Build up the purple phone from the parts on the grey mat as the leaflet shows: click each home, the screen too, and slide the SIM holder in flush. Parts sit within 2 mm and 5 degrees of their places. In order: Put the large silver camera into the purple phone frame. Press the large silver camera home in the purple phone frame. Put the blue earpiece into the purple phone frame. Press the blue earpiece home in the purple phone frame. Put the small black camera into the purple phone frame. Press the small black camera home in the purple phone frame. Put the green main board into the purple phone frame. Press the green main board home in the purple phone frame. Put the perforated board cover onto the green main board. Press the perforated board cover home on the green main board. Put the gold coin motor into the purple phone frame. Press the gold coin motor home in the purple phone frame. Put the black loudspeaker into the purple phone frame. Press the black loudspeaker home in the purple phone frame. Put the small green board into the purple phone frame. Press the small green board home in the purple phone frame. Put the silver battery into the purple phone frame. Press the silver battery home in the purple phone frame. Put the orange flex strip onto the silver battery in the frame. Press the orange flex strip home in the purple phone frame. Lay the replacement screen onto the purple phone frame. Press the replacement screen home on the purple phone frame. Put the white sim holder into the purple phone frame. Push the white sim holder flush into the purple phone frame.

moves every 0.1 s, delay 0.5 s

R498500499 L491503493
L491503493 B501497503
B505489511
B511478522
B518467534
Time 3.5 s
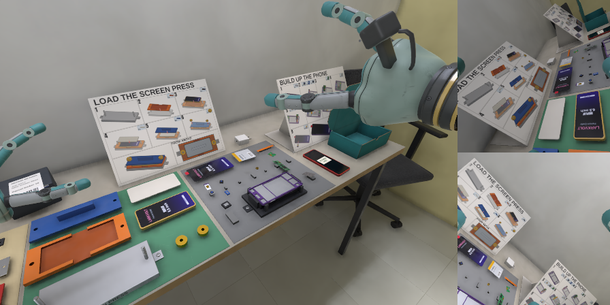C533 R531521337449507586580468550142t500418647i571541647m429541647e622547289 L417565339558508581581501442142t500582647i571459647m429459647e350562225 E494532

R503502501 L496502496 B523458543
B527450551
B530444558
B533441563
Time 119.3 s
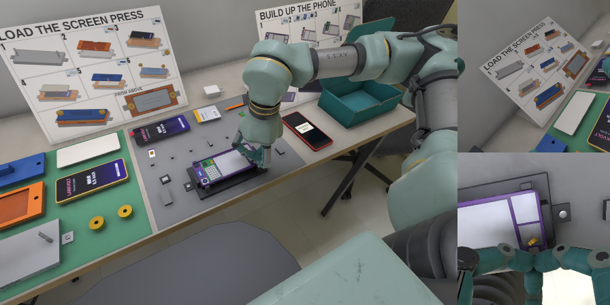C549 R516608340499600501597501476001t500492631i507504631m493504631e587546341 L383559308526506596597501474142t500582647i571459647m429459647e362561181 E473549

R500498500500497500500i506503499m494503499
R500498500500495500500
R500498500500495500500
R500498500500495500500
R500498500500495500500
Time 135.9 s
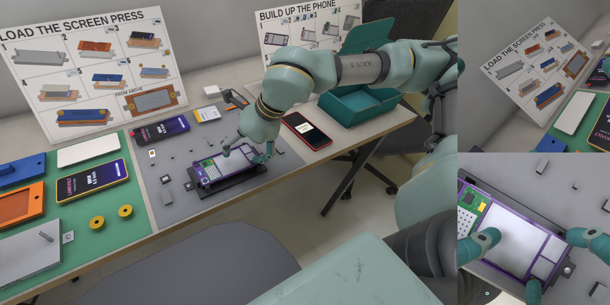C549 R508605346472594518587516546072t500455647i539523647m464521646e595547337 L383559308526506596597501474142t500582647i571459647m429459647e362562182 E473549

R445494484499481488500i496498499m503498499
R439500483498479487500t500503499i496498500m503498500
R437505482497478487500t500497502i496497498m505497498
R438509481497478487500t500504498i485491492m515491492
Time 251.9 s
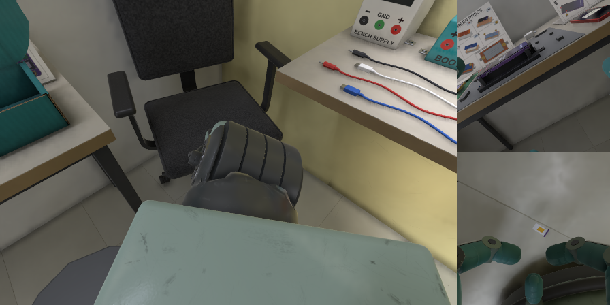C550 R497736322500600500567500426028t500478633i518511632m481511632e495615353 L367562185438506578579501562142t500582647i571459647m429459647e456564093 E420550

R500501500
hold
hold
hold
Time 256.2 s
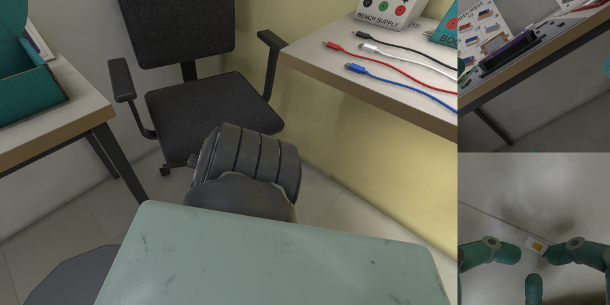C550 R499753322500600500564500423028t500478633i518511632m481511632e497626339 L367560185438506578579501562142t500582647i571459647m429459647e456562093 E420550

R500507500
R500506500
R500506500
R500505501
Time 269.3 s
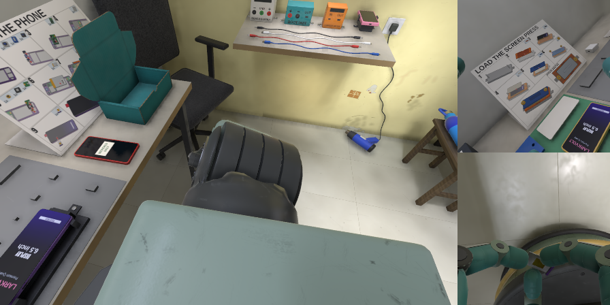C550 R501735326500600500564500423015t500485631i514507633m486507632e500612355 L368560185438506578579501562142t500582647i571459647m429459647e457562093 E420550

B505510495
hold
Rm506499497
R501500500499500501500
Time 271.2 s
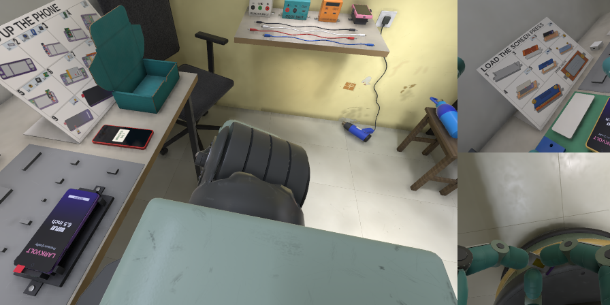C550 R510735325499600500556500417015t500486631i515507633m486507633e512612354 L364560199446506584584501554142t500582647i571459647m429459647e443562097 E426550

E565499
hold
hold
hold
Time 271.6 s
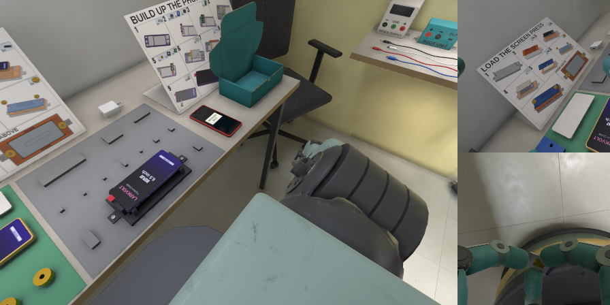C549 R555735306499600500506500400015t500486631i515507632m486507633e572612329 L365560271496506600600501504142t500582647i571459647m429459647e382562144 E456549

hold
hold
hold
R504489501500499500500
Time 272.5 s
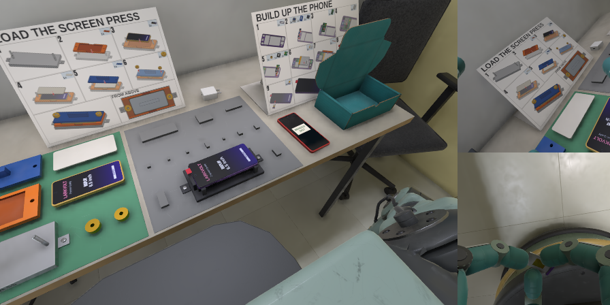C549 R574735286499600500477500403015t500486631i515507632m486507633e598612304 L382560308525506597597501474142t500582647i571459647m429459647e362562181 E473549

R523436512500494500500
R524435512500494500500
R523435513500494500500
R522435513500495500500
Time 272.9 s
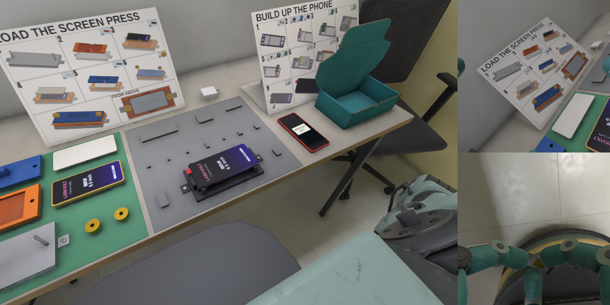C549 R579721289500600500481500402015t500486631i515507632m486507633e606600308 L382560308525506597597501474142t500582647i571459647m429459647e362562181 E473549

R520435514500495500500
R518434514
R516434516500497500500
R514434517
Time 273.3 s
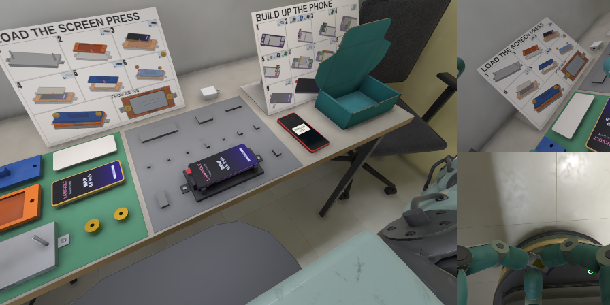C549 R587701293500600500488500401015t500486631i515507632m486507632e616580309 L382560308525506597597501474142t500582647i571459647m429459647e362562181 E473549

R513434519
R511433520500499501500e512443461
R509433521e506445465
R506434521500498501500e502447468
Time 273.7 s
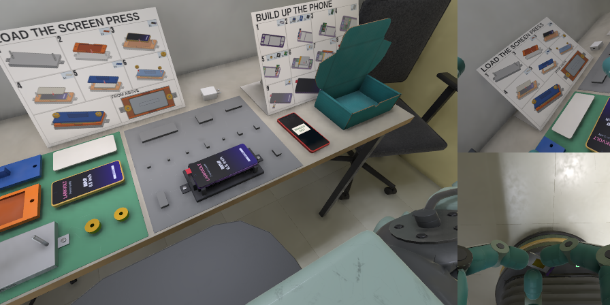C549 R593679298500600500493500400015t500486631i515507632m486507632e626559302 L382560308525506597597501474142t500582647i571459647m429459647e362562181 E473549

R501436521500497500500e497451476
R496437521500495500500e494455480
R490438523500494500500e492460486
R484439523499492500500e491465490
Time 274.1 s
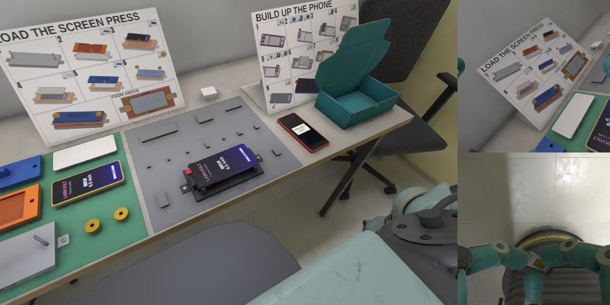C549 R597658304500600500493500400015t500486631i515507632m486507632e630539289 L382560308525506597597501474142t500582647i571459647m429459647e362562181 E473549

R478441524499490500500t500501500
R473443524500489500500
R467446523500489501500
R462450522500489501500
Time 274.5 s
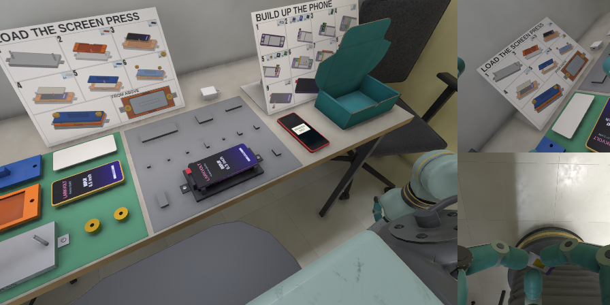C549 R596638312500600501498501400015t500486631i515507632m486507632e629524282 L382560308525506597597501475142t500582647i571459647m429459647e362562181 E473549

R457455520500489501500
R453460518500490500500
R448465515500491500500
R443470513500492500500
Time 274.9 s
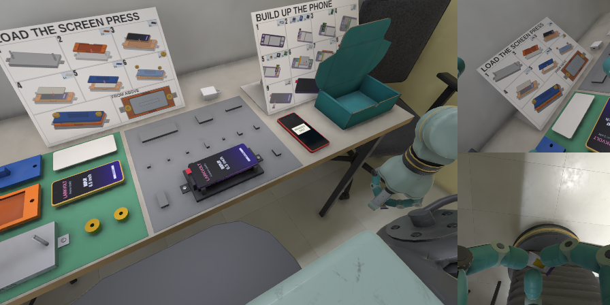C549 R589619320501600500509500400015t500486631i515507632m486507632e626515281 L382560308525506597597501475142t500582647i571459647m429459647e362562181 E473549

R442475510500493501500t500501499
R441479508500494501500
R440480507500494501500
R437480507501494501500
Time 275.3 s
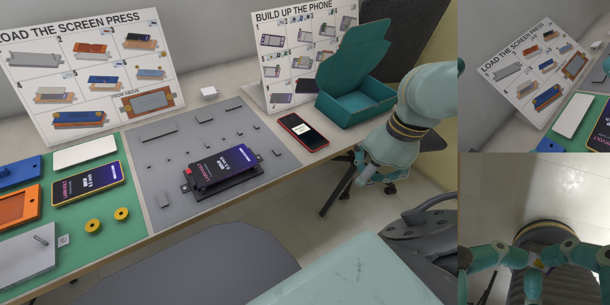C549 R574605326501600500521500402015t500486631i515507632m486507632e622512288 L382560308525506597597501475142t500582647i571459647m429459647e362562181 E473549

R436481507501494501500
R437482506500494502500
R445484506500495502500
R455486505500496502500
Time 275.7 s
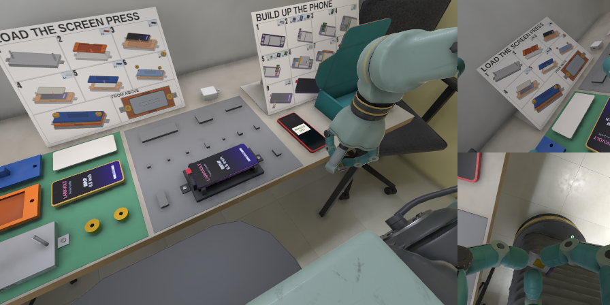C549 R555598329501600500528499404015t500486631i515507632m486507632e614511304 L382560308525506597597501475142t500582647i571459647m429459647e362562181 E473549

R470490504
R484494502
R494497500500499501500
Ri493499497
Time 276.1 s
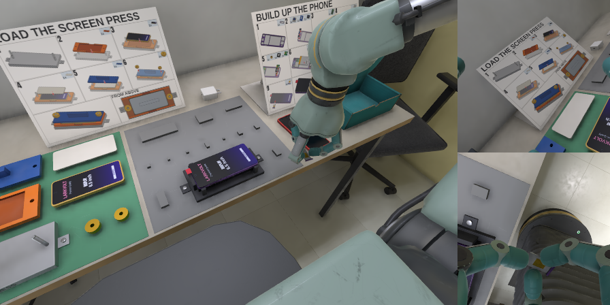C549 R536593332501600500534499406015t500486631i515507632m486507632e595500316 L383560308525506597597501475142t500582647i571459647m429459647e362562181 E473549

hold
R501499500
Ri493499496
R502498500
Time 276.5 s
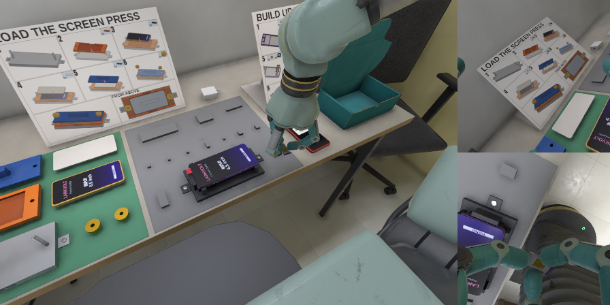C549 R528590333500600500536500407015t500486631i515507632m486507632e587496319 L383560308525506597597501474142t500582647i571459647m429459647e362562181 E473549

R505497501501501500500
R509496501501503500500
R513494502500504500500
R517493502500505500500
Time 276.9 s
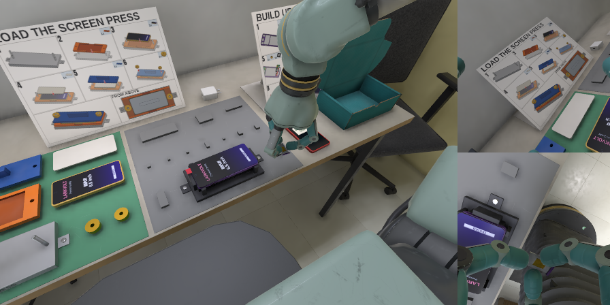C549 R527590333500600500537500407015t500486631i514507633m486507632e587496319 L383560308525506597597501474142t500582647i571459647m429459647e362562181 E473549

R521491503500506500500
R525490503500508500500
R528489502500509500500
R530489501500510500500m507499497
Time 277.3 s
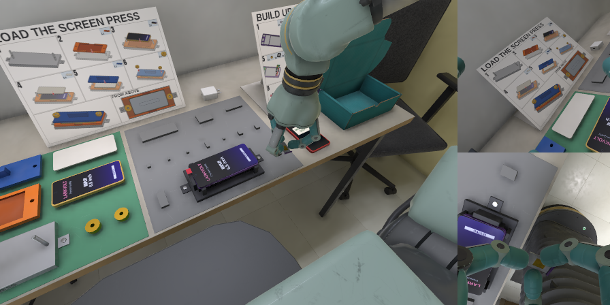C549 R529590333500600500534500406015t500486631i514507633m486507632e589496317 L383560308525506597597501474142t500582647i571459647m429459647e362562181 E473549

R532490499500510500500e529510479
R533491497500510500500e530513478
R534493495500510499500e531516478
R534495493500510499500m507499496e530518478
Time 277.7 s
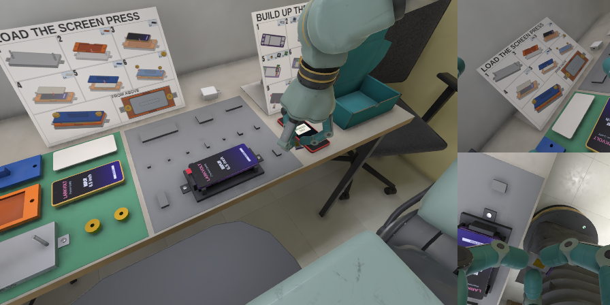C549 R537587334500600500527500404015t500486631i514507633m486507632e597497312 L383560308525506597597501474142t500582647i571459647m429459647e362562181 E473549

R533497491500510499500e530522478
R531500488500509499500e530526480
R528503486500508499500e529533483
R523507485e528542489
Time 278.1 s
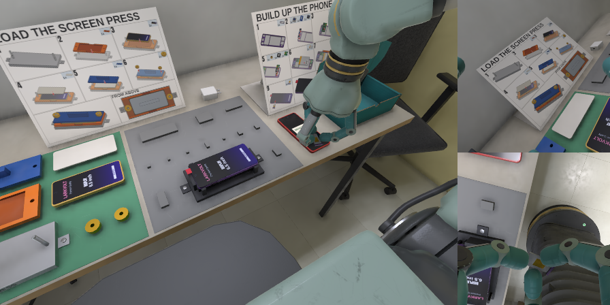C549 R547584334499600500516500401015t500486631i514507633m486507633e607501304 L383560308525506597597501474142t500582647i571459647m429459647e362562181 E473549

R517510485e527554497
R510512486499499500500e522565507
R504512489499496500500e515570516
R500510493500494499500e506566522
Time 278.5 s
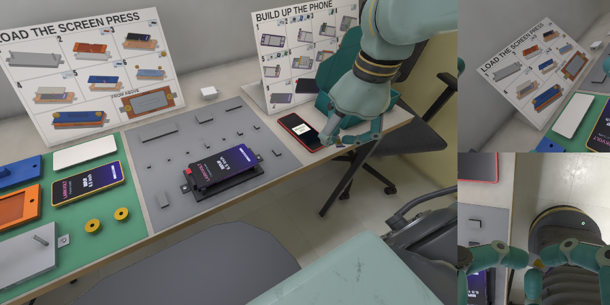C549 R557584331500600500505500400015t500486631i514507633m486507633e617510297 L383560308526506596597501474142t500582647i571459647m429459647e362562181 E473549

R497508496500493499500i495498497m505498497e499555523
R496506498500493499500e497542520
R495504499500493500500e495531518
R495503500500493500500e493523516
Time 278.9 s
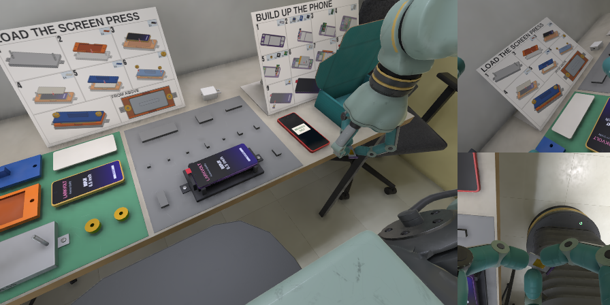C549 R561587326499600500504500400015t500486631i514507633m486507633e625529297 L382560308526506597597501474142t500582647i571459647m429459647e362562181 E473549

R494502500500493500500
R493502501500492499500
R492501502500491499500e491512516 Le499502501
R491500503500490500500e490510515
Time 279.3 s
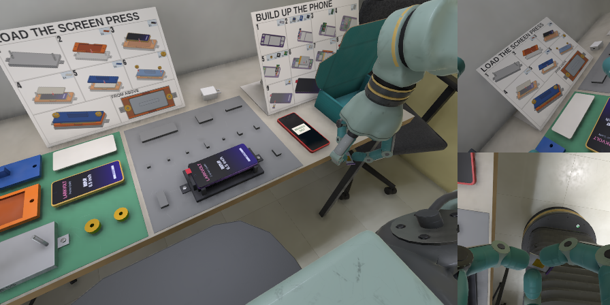C549 R559590325500600500512500401014t500486631i514507632m486507632e625544303 L382560308525506597597501474142t500582647i571459647m429459647e362562181 E473549

R491499505500490500500e491504514 Le499502501
R490498505500490500500e490505514
R490496506501490500500e490502515 Le499501501
R490495506501490500500e489501515
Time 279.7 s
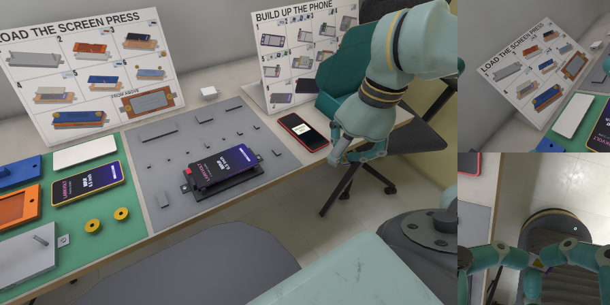C549 R557591326500600500521500402014t500486631i514507632m486507632e622550308 L382560308525506597597501474142t500582647i571459647m429459647e362562181 E473549

R491494507500490500500e490500514
R492494507500491500500e490499512 Le500501501
R493494507500492500500e491499512
R494494506500493500500e492498509 Le500503501
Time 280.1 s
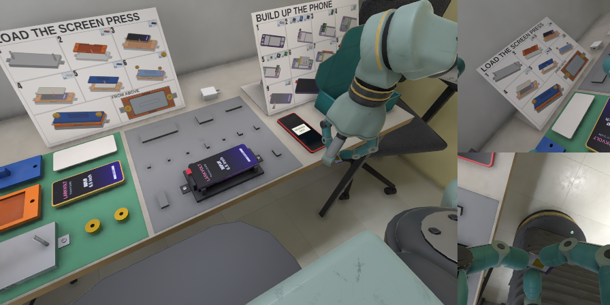C549 R554591328500600500531500405014t500486631i514507632m486507632e619551312 L382560308525506597597501474142t500582647i571459647m429459647e362562181 E473549

R495494504500494500500e493499507
R496495503e494499506
Re497500504
R499498501500499500500
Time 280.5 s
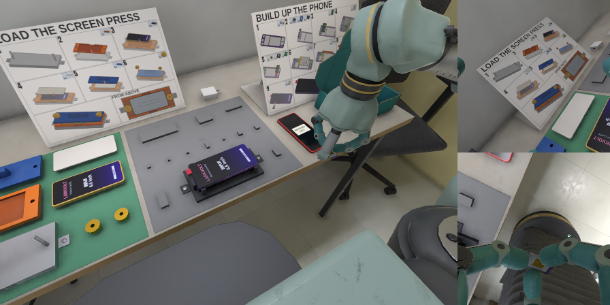C549 R551590330500600500541500409014t500486631i514507632m486507632e616551316 L383561308525506597597501474142t500582647i571459647m429459647e362562181 E473549

hold
hold
hold
hold
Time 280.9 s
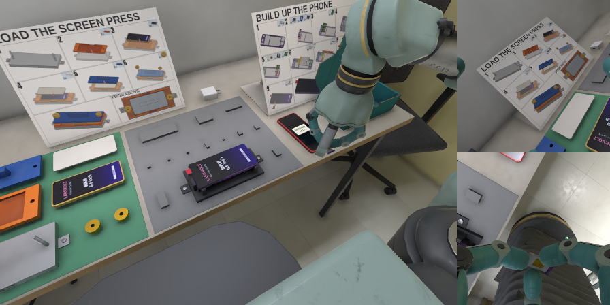C549 R550588332500600500546500411014t500486631i514507632m486507632e615551318 L383560308525506597597501474142t500582647i571459647m429459647e362562181 E473549

hold
R501499498
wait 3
R499499499
R490499499
R479500500
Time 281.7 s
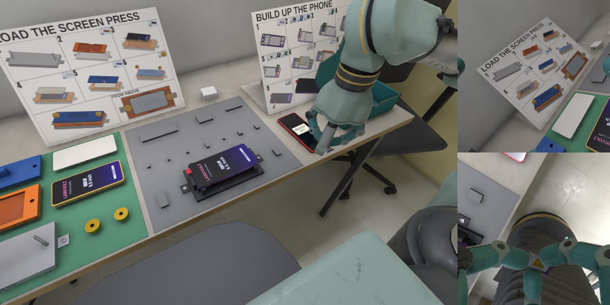C549 R549588332500600500546500411014t500486631i514507632m486507632e615550319 L383560308525506597597501474142t500582647i571459647m429459647e362562181 E473549

R466501501
R456502501e461498536
R449502501e454496540
R446502501501500501500e449493538
R445502501i494499497e444498537
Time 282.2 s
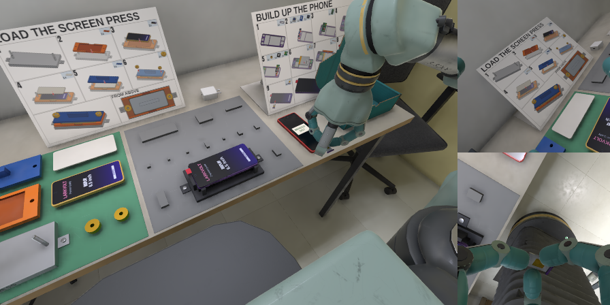C549 R548588332500600500546500411014t500486631i514507632m486507632e612551321 L382560308525506597597501474142t500582647i571459647m429459647e362562181 E473549

R444502502e442500534
R444502502e441499530
R444502502m506499497e440499526
R444502501e441502523
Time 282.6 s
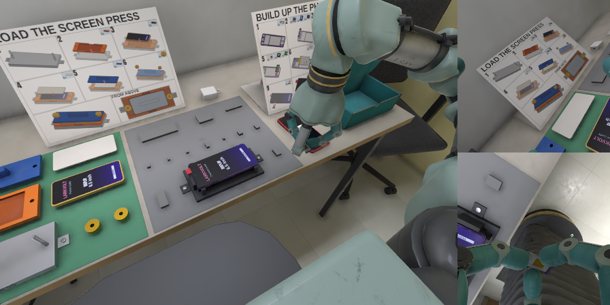C549 R534589332501600499546499411014t500486631i514507632m486507632e599550333 L382560308525506597597501475142t500582647i571459647m429459647e362562181 E473549

R444502501
R444502501
R444503502
R444503502
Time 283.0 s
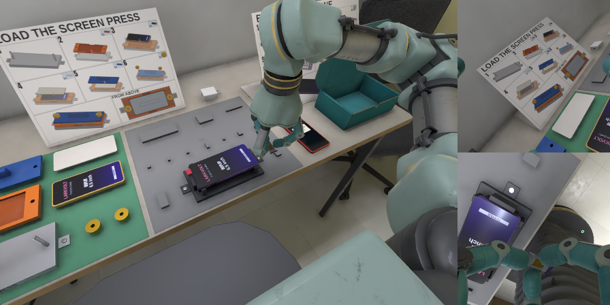C549 R516590333500600500546500411014t500486631i514507632m486506632e580549344 L383561308525506597597501475142t500582647i571459647m429459647e362562181 E473549

R444504502
R446507500
R447510499
R450514497
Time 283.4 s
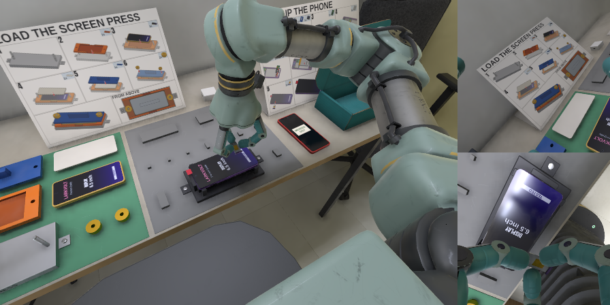C549 R498592334500600500546500411014t500486631i514507632m486506632e561550349 L383561308525506597597501475142t500582647i571459647m429459647e362562181 E473549

R454516496e452521495
R462516496e462519495
R471513497e470517495
R482507498e480510496
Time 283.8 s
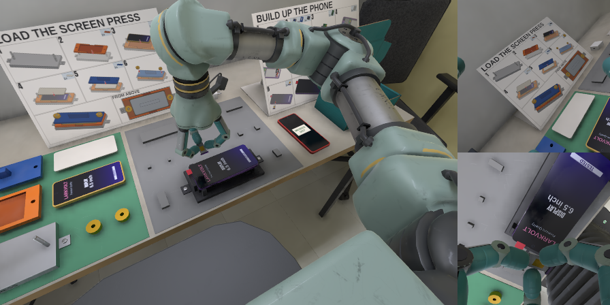C549 R479594335500600500546500411014t500486631i514507632m486506632e543551351 L383561308525506597597501475142t500582647i571459647m429459647e363562180 E473549

hold
R498499499
hold
hold
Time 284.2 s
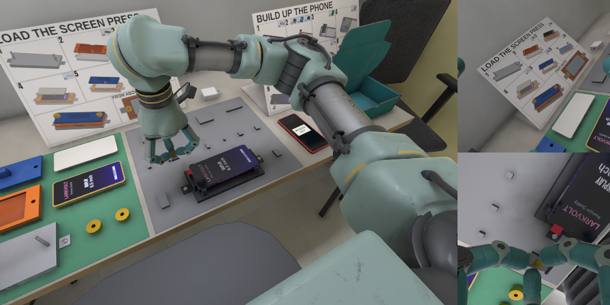C549 R464598334500600500546500411014t500486631i514507632m486506632e530556350 L383561307525506597597501475142t500582647i571459647m429459647e363562180 E473549

hold
hold
hold
R502498500
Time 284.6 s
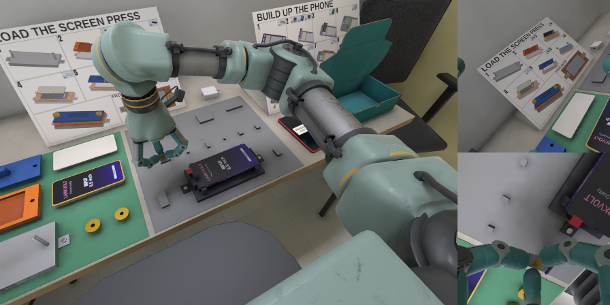C549 R461600334500600500546500411014t500486631i514507632m486506632e528557349 L383560307525506597597501474142t500582647i571459647m429459647e363561181 E473549

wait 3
R499507500
R495515501500499500500
R492524501
R490528502
R490529502
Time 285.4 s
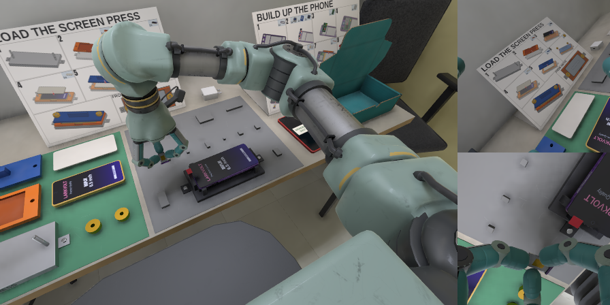C549 R461599334500600500546500411014t500486631i514507632m486506632e528557349 L383560307525506597597501474142t500582647i571459647m429459647e363562181 E473549

R490529502
R492524501500499500500
R494520501
R497515501
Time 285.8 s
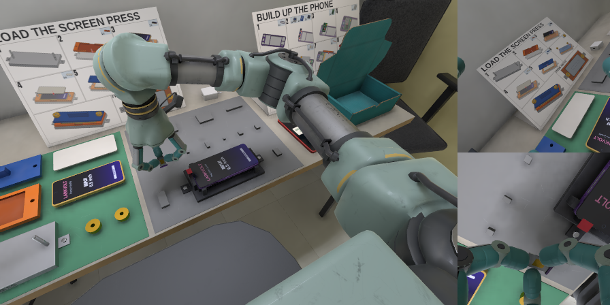C549 R459606335500600500547500412014t500486631i514507632m486506632e526562348 L383560307525506597597501474142t500582647i571459647m429459647e363562181 E473549

R500512500
R501510499
R501509499e499514496
R501507499
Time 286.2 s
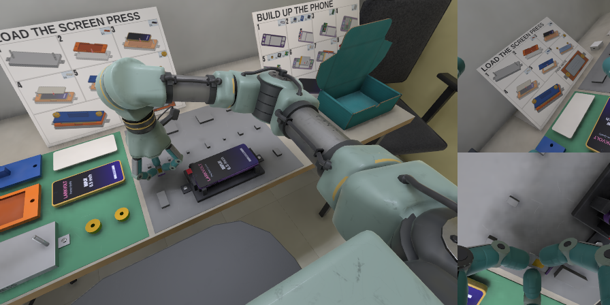C549 R455615335500600500548500412014t500486631i514507632m486506632e523570346 L383560307525506597597501474142t500582647i571459647m429459647e363562180 E473549

R501505500
R501504500
hold
hold
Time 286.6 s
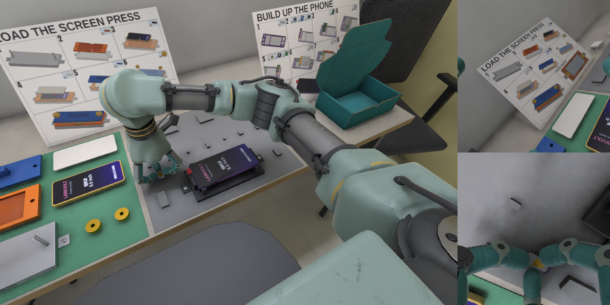C549 R455619335500600500548500412014t500486631i514507632m486506632e523573346 L383560307525506597597501474142t500582647i571459647m429459647e363562180 E473549

hold
hold
Ri495499497m505499497
Rt500497501i499501499m501501499
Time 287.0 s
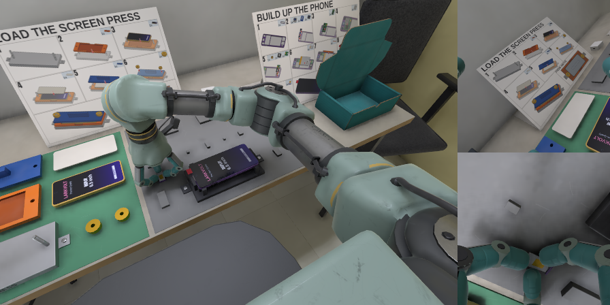C549 R455621336500600500548500412014t500486631i514507632m486506632e523576345 L383560307525506597597501474142t500582647i571459647m429459647e363562180 E473549

Rt500494502i503503500m497503500
Rt500493502i504504500m496504500
Rm496504501
hold
Rm499501500
hold
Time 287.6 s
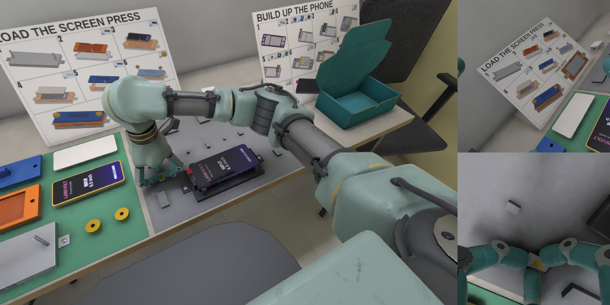C549 R455621336500600500548500412017t500484631i515508632m486507632e523576345 L383560307525506597597501474142t500582647i571459647m429459647e363562181 E473549

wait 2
R501497499
R502492499
R502486498501500501500
R503481496503500502500
R503481495506500503500
R504483494508500505500
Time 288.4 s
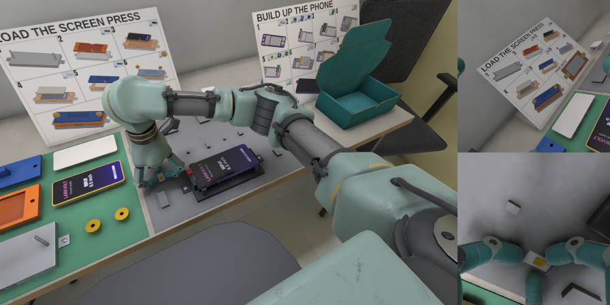C549 R455621336500600500548500412026t500479633i518511632m482511632e523576345 L383560307525506597597501474142t500582647i571459647m429459647e363562181 E473549

R504487495509500506500
R504490495510500506500
R503492496508500505500
hold
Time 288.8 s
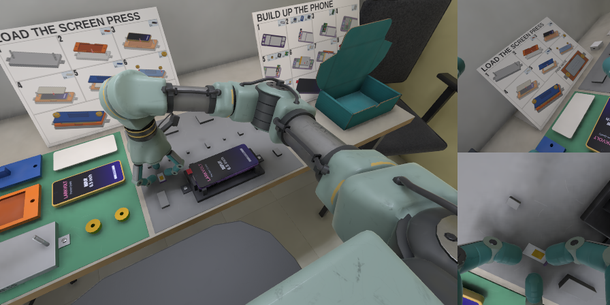C549 R455616335499600503548503412026t500479633i518511632m482511632e524572346 L383560307525506597597501474142t500582647i571459647m429459647e363562180 E473549

hold
hold
hold
R500491500499498501500t500492500i507504500m493504500
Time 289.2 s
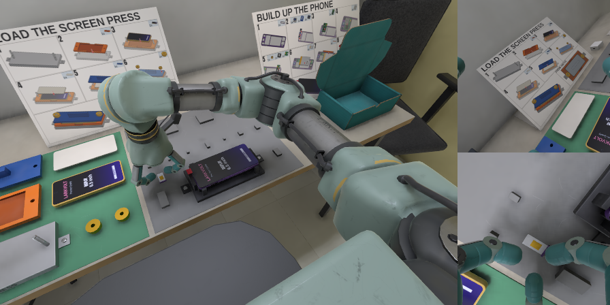C549 R456613334492599513548515413026t500479633i518511632m482511632e525570347 L383560307525506597597501474142t500582647i571459647m429459647e363562181 E473549

R499484499498494502500t500487503i514508507m485508507
R497482499494487504500t500483510i516509512m483509512
R496488498491481506500t500484513i514508512m486508512e506520497
R494495498489475509500i509505508m491505508
R493500497489473511500
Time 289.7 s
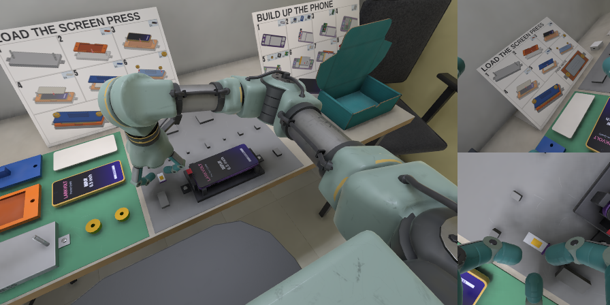C549 R456612333491599515547517414027t500479633i518511632m482511632e526570347 L383560308525506597597501474142t500582647i571459647m429459647e363562181 E473549

R493502498490474511500m499501501
R494503497492478511500
R496505498494482509500t500499500
R497506498496487508500t500499500
